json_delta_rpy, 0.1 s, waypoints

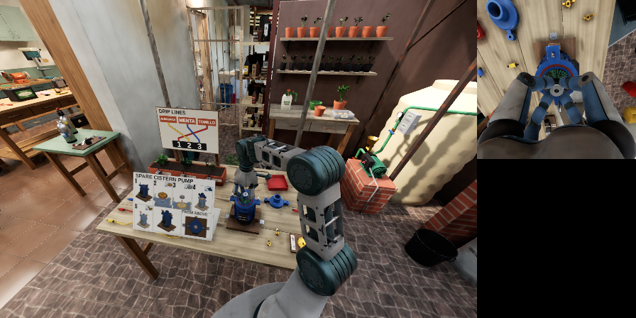R 508 -71 201, 0 0 -100, -15 99 0, 20, tips 0 -19 157, 20 0 157, 0 19 157, -19 0 157. Base. Camera 23 134 783, 77 -27 -58, -33 -94 0

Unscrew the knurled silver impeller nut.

{"arm": {"position": {"x": -0.5, "y": -0.5, "z": -0.2}, "rotation": {"roll": 0.0, "pitch": 0.0, "yaw": 27.0}, "grip": 0.03, "thumb": {"thumb_x": 0.0, "thumb_y": 10.8, "thumb_z": -4.9}, "index": {"index_x": -16.4, "index_y": 0.0, "index_z": -7.9}, "middle": {"middle_x": 0.0, "middle_y": -16.7, "middle_z": -8.7}, "ring": {"ring_x": 15.0, "ring_y": 0.0, "ring_z": -7.3}}, "base": {"forward": 0.1, "left": 0.0, "turn_left": 0.0}}
